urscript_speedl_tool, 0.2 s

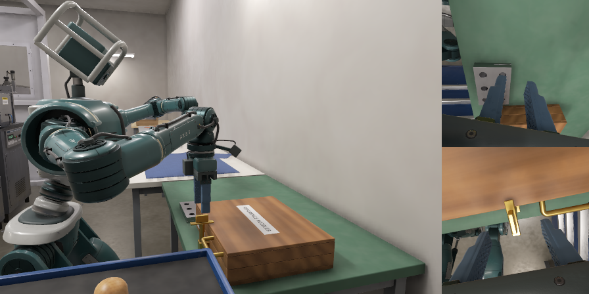R -46 253 713, 0 100 0, 31 0 -95, 63. L -93 214 1139, 18 96 -22, 98 -15 15, 24. Base. Camera 387, 0 15 99, 100 -1 0

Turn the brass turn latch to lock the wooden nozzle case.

speedl(in_tool([-0.018, 0.048, -0.184, 0.00, 0.00, 0.00]), a=5) # right
rq_move(93) # right
speedl(in_tool([0.000, 0.000, 0.000, 0.00, 0.00, 0.00]), a=5) # left
rq_move(199) # left
set_base([0.000, 0.000, 0.00])
